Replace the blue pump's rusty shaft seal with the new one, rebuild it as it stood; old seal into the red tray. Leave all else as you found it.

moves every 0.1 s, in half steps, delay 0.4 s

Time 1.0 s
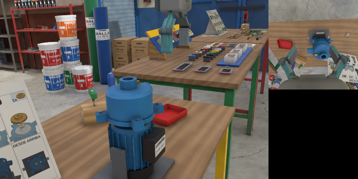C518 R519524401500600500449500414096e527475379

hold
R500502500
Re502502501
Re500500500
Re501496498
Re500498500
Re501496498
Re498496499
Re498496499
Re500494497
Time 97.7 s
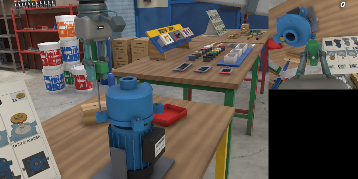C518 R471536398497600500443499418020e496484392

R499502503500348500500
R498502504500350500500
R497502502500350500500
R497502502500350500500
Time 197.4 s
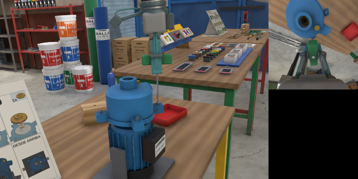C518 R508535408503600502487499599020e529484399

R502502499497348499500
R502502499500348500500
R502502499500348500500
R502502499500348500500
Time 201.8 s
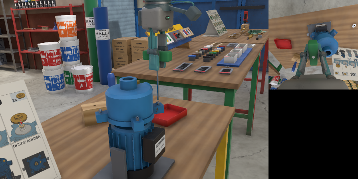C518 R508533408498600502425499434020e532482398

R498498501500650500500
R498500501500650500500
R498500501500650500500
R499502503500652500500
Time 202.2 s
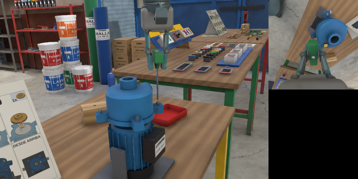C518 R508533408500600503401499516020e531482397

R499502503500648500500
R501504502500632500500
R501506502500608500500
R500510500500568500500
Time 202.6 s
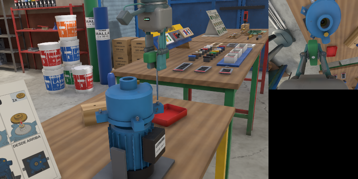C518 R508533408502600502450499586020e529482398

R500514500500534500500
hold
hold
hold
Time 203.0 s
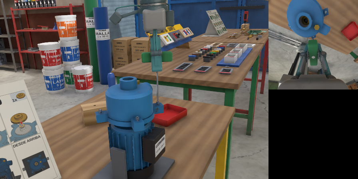C518 R508534408503600500514499599020e529483399

R500502500500500500500
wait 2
R500502500500466500500
R499502498500428500500
R499502498500390500500
R499502498500368500500
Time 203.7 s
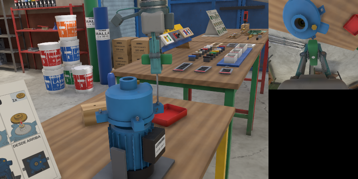C518 R508535408503600500519499598020e529484399

R501502497500356500500
R501502497500350500500
R502502499500348500500
R502502499497348499500
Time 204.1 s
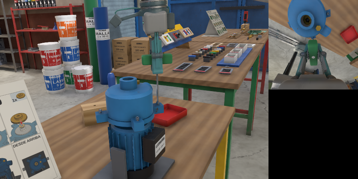C518 R508535408503600502477499597020e529484398

R502502499497348499500
R502502499499348498500
R502502499500348500500
R502502499500348500500
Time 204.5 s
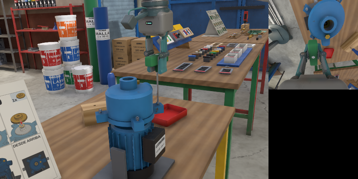C518 R508535408500600504411499545020e531484397

R503502501499348498500
R501502502499348498500
R501502502499348498500
R501502502499348498500
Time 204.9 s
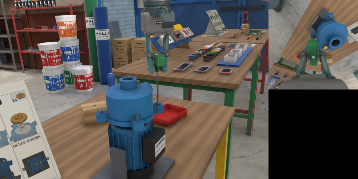C518 R508535408498600503408499460020e533484398

R500502500500348500500
R500502500500348500500
R500502500500348500500
R500502500499348498500
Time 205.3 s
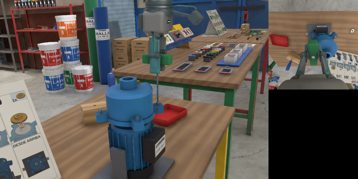C518 R508535408496600500472499404020e533484399

R498502501499348498500
R498502501500346500500
R500502500500346500500
R500502500500348500500
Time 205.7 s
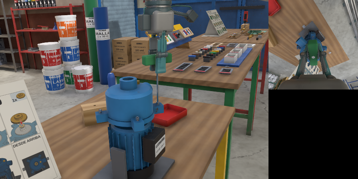C518 R508535408497600498557499418020e532484401

R497502499500348500500
R497502499500350500500
R499502498500362500500
R499500498500382500500
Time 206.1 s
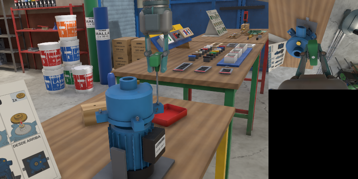C518 R508535409500600497600499492020e530484401

R499492498500422500500
R500484500500466500500
R500482500500520500500
R500486500500564500500
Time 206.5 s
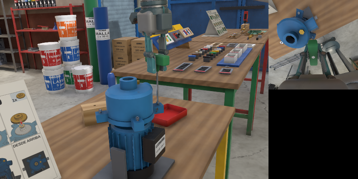C518 R508535408503600498572499569020e529484400

R501492502500602500500
R501494502500626500500
R503496501500640500500
R503496501500644500500
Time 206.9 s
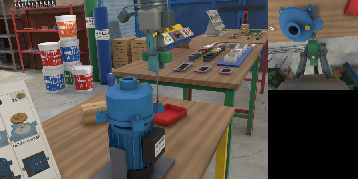C518 R508533408503600499561499579020e529482400

R502496499500646500500
R502494499500646500500
R502494499500646500500
R502496499500646500500
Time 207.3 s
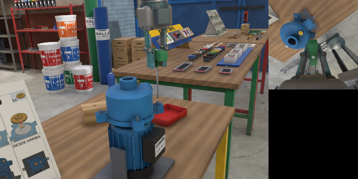C518 R508532409501600497598499518020e530481401

R502496499500646500500
R501496497500646500500
R501494497498646501500
R501496497498646501500
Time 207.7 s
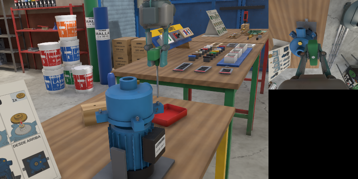C518 R508531408499600497578499438020e532480401

R499496498500646500500
R499496498500646500500
R497494499500646500500
R499494498500646500500
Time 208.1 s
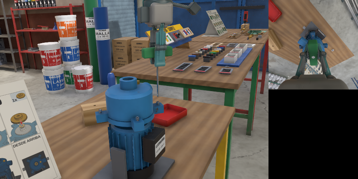C518 R509530408497600499504499400020e533480400

R497494499500648500500
R497494499500644500500
R498496501500632500500
R500496500500614500500
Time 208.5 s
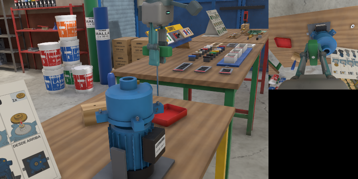C518 R508530408497600502427499431020e532479398

R500498500500576500500
hold
hold
hold
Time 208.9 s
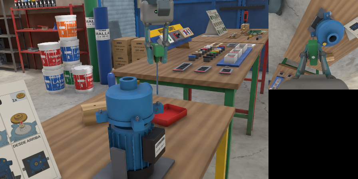C518 R508529408499600503400499506020e531478397

hold
hold
R500504500500532500500
R500508500500566500500
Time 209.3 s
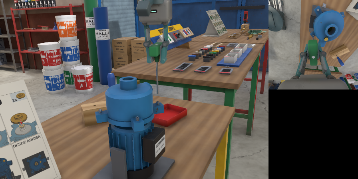C518 R508529408500600503405499530020e530478397

R498512501500592500500
R498514501500604500500
R499514503500610500500
R501514502500610500500
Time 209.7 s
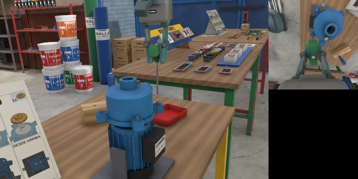C518 R508529408501600503411499545020e530479397

R501514502500604500500
R500512500500592500500
R500510500500564500500
R500508500
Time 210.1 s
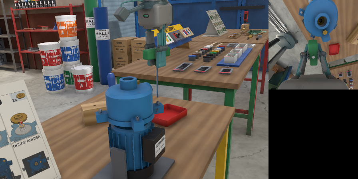C518 R508532408502600502454499589020e529481398

R500510500
R500510500
R500508500
R500508500
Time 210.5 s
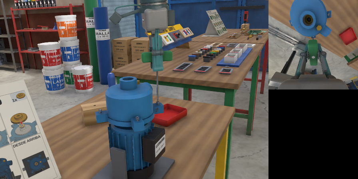C518 R508534408503600501494499600020e529483399

hold
hold
hold
R500506500500468500500
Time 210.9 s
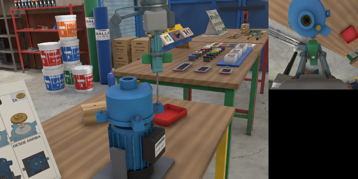C518 R508535408503600501495499600020e529483399

R500508500500432500500
R499508498500396500500
R499508498500374500500
R499508498500360500500
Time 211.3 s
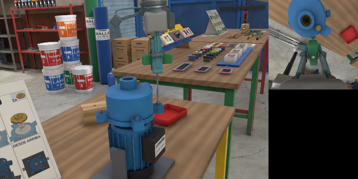C518 R508535408503600501491499600020e529484399

R502508499500354500500
R502508499500354500500
R500508500500354500500
R500508500499354498500
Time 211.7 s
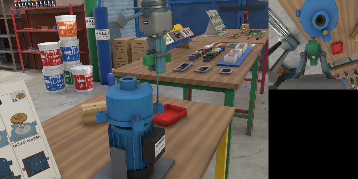C518 R508535408502600503432499573020e530484398

R500508500499354498500
R500508500500354500500
R502508499500354500500
R500508500500352500500
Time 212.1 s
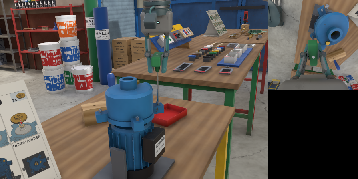C518 R508535408499600504400499497020e532484397

R500508500500352500500
R500508500499354498500
R500508500499354498500
R500508500499354498500
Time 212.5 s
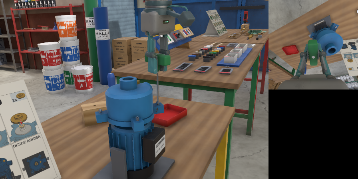C518 R508535408496600502436499423020e533484398

R500508500500354500500
R498508501500354500500
R498508501500352500500
R498508501500352500500
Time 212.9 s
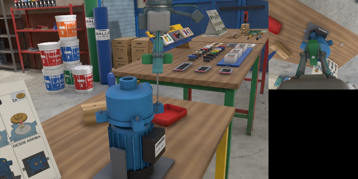C518 R508535408497600499515499401020e533484400

R498508501500354500500
R497508499500354500500
R497508499502354499500
R497508499502354499500
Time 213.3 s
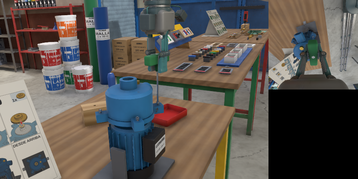C518 R508535408498600497584499446020e532484401

R499508498500356500500
R499508498500368500500
R499506498500386500500
R499500498500424500500
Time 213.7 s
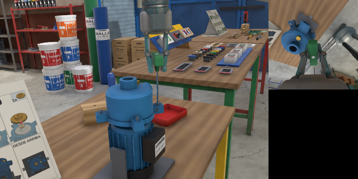C518 R508535408502600497596499527020e530484401

R500490500499458498500
R500484500
R500480500500496500500
R500486500500510500500
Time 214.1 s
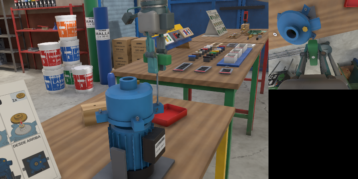C518 R508535408503600499559499581020e529484400

R500494500500522500500
R500498500500530500500
R500500500500532500500
R500500500500522500500
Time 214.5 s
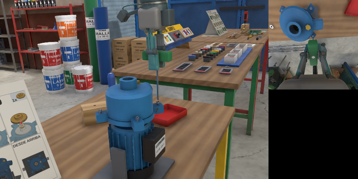C518 R508532408503600499554499584020e529481400

R500500500500512500500
hold
hold
hold
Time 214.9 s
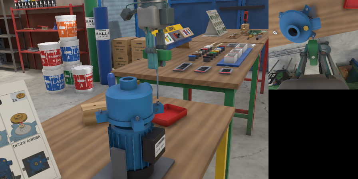C518 R508532408503600498567499574020e529481401

R500476500
R500450500
R496422505500508500500
R490414515500520500500
R473432541501558502500
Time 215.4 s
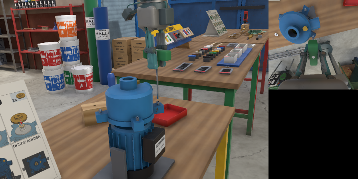C518 R508532408503600498569499573020e529481401

R456464568501594502500
R444490586499622503500
R440506596500632504500
R439518594500636504500
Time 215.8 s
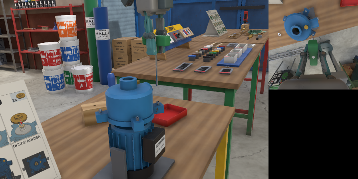C518 R507520410503600498574499567020e527469403

R443528592500638504500
R442540587499638505500
R444550586500638507500
R445552584498636508500
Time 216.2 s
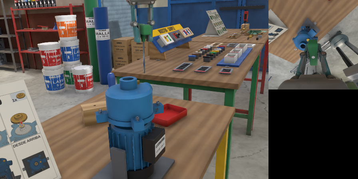C518 R498518424499600497600501505020e519468417

R447556583498636508500
R445556584495638508500
R445556584495638508500
R444556582495638508500
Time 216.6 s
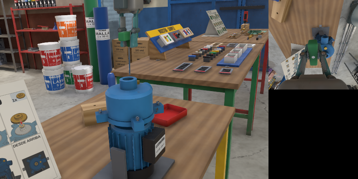C518 R488525439495600499572503431020e512475430

R444554582494638510500
R445556584494638510500
R445554584493636511500
R444556582492636510500
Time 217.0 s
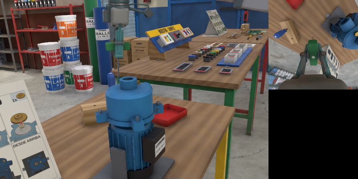C518 R479534453491600502500502400020e504483441

R442556583492636510500
R443556585490638511500
R443556585491636512500
R447554583491634512500
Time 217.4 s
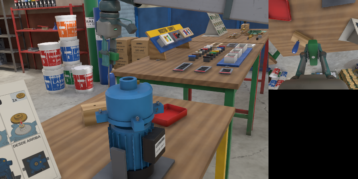C518 R469544467489599507428497431020e495492452

R450554573491626512500
R461552556492606510500
R476546538493580509500
R488530519496550505500
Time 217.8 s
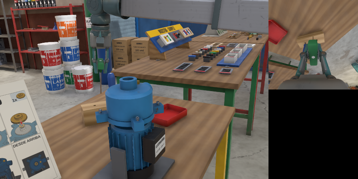C518 R459553482490599509401490504020e485500465

hold
R499504503
hold
hold
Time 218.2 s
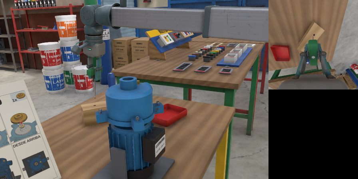C518 R453562491491599510420486559020e479508472

R498516501
R497530502
R497538502
R497536502
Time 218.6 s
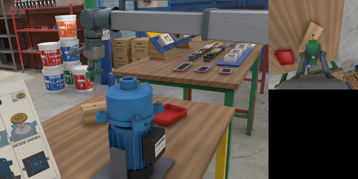C518 R453563491491599510425486564020e479508472

R497536502
R497538502
R497540502
R498538501500500500509
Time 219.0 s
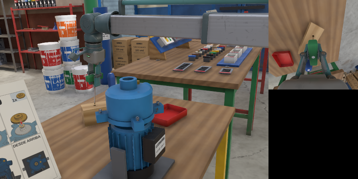C518 R452569492491599510425486564020e478513472

R500526500
R500514500
hold
hold
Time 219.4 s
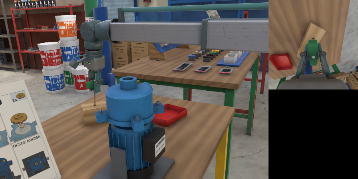C518 R452575492491599510425486564020e478519473

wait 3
R498508501501500502500
R495518503502500503500
R493526504
R491528505503500505500
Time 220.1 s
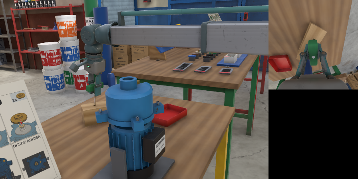C518 R452577492491599510425486564021e478521473

R491530505
R493530504
R495522503502500503500
hold
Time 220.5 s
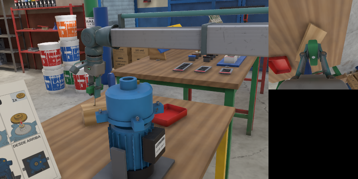C518 R451580493489599511425485564021e478524473

hold
hold
R497504499500500500524
hold
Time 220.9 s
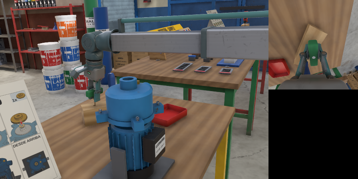C518 R450584493488599512425483564022e478527473

hold
hold
R502500499
hold
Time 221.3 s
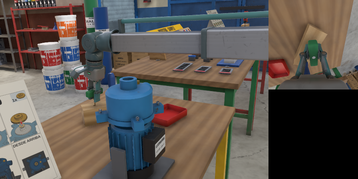C518 R450584493488599512425483564028e477527473

hold
hold
R501476502
R501450502501500502500
R500422500
